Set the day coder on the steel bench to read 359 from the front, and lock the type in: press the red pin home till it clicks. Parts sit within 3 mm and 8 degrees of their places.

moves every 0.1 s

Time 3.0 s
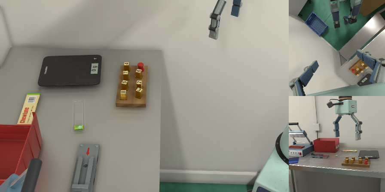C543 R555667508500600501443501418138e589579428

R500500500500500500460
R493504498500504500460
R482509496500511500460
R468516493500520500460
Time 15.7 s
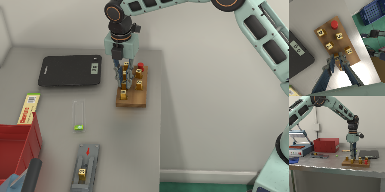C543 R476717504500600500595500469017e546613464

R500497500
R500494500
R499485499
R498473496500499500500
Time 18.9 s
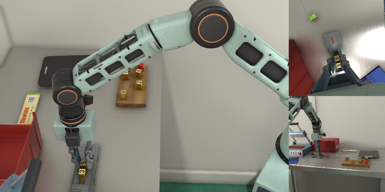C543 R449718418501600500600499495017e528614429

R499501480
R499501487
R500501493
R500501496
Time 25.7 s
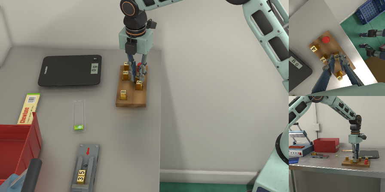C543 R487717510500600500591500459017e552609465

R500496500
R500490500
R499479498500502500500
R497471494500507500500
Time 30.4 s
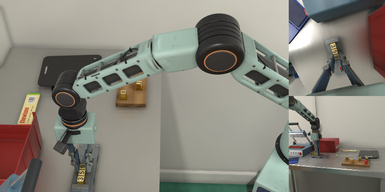C543 R449719417499600499400499506017e529612407

R500500500500500500516
hold
hold
hold
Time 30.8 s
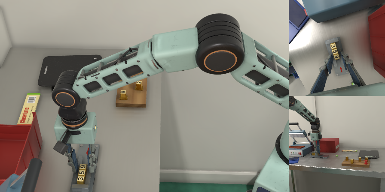C543 R449719417499600499400499506033e529612407

hold
R500491500
R501481502
R506478517
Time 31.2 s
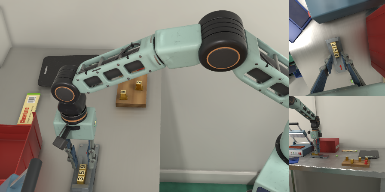C543 R449713418499600500400499506033e530610407

R513482536
R518488550
R520493555
R520496556
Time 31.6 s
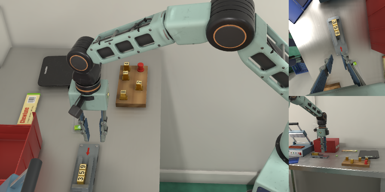C543 R458709440499600500400499506033e535604415

R520496558500500499500
R520496557
R520496556
R520495557
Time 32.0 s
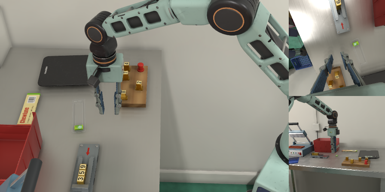C543 R467707465499600499400499506033e538602426

R520495557
R520496557
R519497556
R519496557
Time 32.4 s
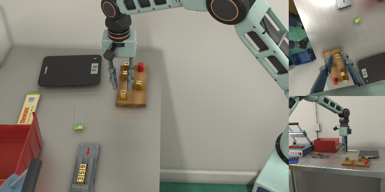C543 R476705490499600499400499506033e540603438

R520496557
R520496557
R520496557501500499500
R518498553
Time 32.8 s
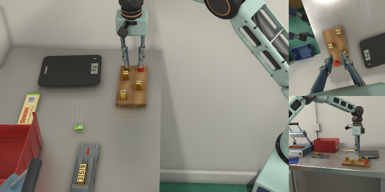C543 R485703515500600500400500506033e541608451

R517501550
R512509535
R505516516
R500513503
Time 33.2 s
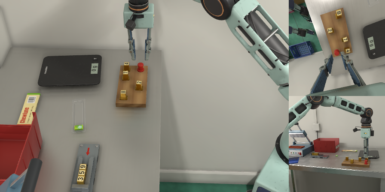C543 R490708528500600500400500506033e541615460

R500506500
hold
hold
hold
R500506500
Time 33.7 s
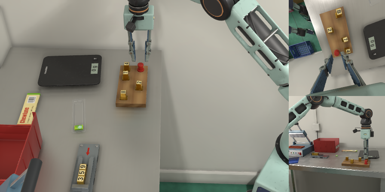C543 R490708528500600500400500506033e541615460

R501513501499500500500
R501518501
R500517500
R500513499
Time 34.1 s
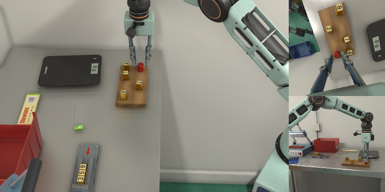C543 R490715528500600499400500506033e540618462

R500509500
R500505500
hold
hold
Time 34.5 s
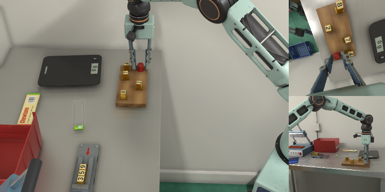C543 R490718528500600499400500506033e540618462

R500500500500500500478
hold
hold
hold
hold
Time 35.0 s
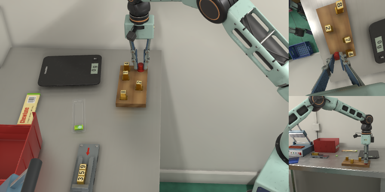C543 R490718528500600499400500506020e540618462

hold
hold
hold
R500499500
R500496500
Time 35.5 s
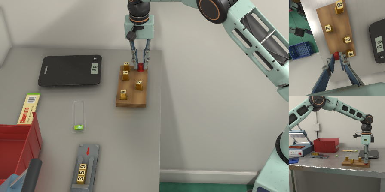C543 R490718528500600499400500506019e540618462

R500492500
R500488500
R500483500
R499475498
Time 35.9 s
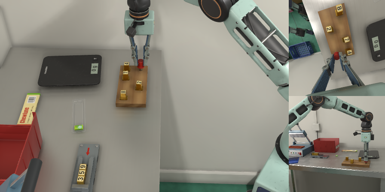C543 R490712528500600499400500506019e541616461

R497470492
R490477474
R483487454
R479496442
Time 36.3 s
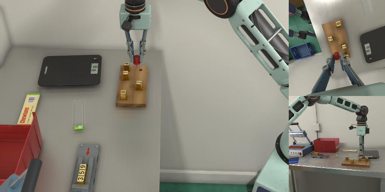C543 R485703517500600499400500506019e542609453

R479500440
R478501441500500500500
R478501441
R479501441
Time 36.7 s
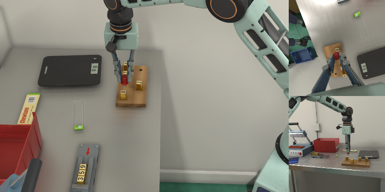C543 R475703490500600500400500506019e541603439

R478502441e495496470
R478502440
R478501441
R478501442
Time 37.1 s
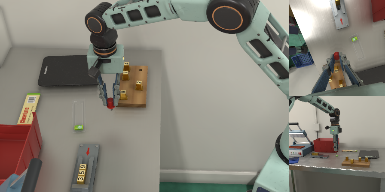C543 R465704464500600500400500506019e538602426

R478502441
R478502440
R478501442
R479504444500500500500
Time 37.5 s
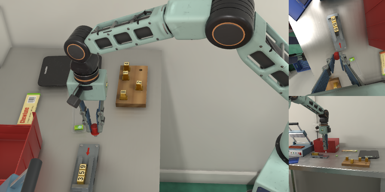C543 R455704438500600500400500506019e535604416

R482508451
R488515469
R495519487
R499514497
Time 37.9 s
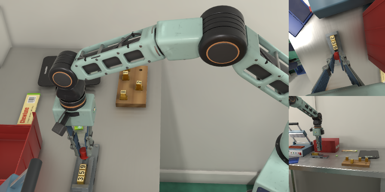C543 R450710423501600500400501506019e531609410

R500505500
hold
hold
R500500500
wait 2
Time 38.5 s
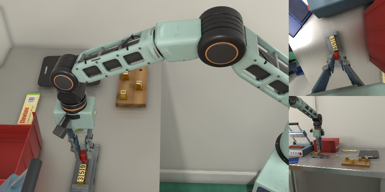C543 R450711423500600500400500506019e530610410

R500503499499500500500
R499506498498500500500
R499507499
R500506499
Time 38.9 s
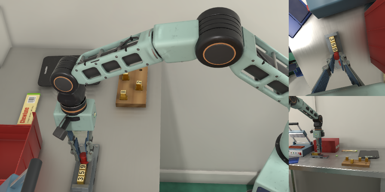C543 R449714423500600498400501506019e530610410

R500506500
R500508500
R500510500
R500510500
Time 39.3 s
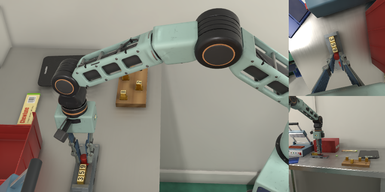C543 R449716423500600498400500506019e529611410

R500512500
R500513500
R500512500
hold
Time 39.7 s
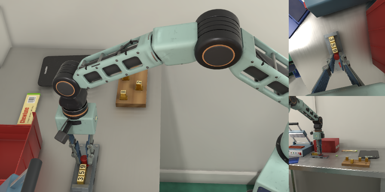C543 R449717423500600498400500506019e528612410

hold
R500505500
R500501500
R500499500
R500498500
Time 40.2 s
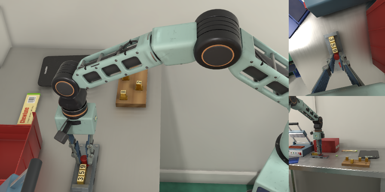C543 R449717423500600498400500506019e529611410

hold
hold
R500498500500500500531
hold
R500498500
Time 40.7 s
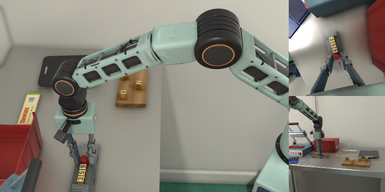C543 R449716423500600498400500506035e529611410

hold
hold
hold
R500495500
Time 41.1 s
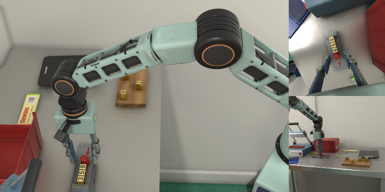C543 R449716423500600498400500506050e529611410

R500484500
R499472500
R500463500
R500464500
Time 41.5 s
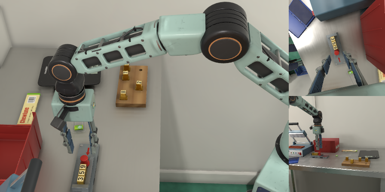C543 R449703423500600498400500506050e532608411

R500471500
R500483500
R500493501
hold
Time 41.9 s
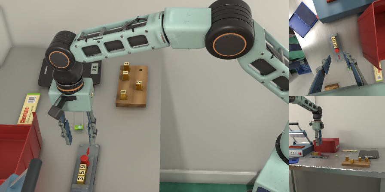C543 R449696423500600498400500506050e534606411

hold
hold
hold
hold
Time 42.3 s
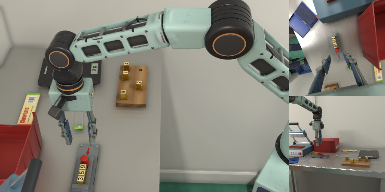C543 R449696423500600498400500506050e534606411

hold
hold
hold
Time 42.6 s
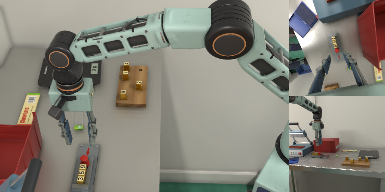C543 R449696423500600498400500506050e534606411

hold
hold
hold
hold
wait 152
done
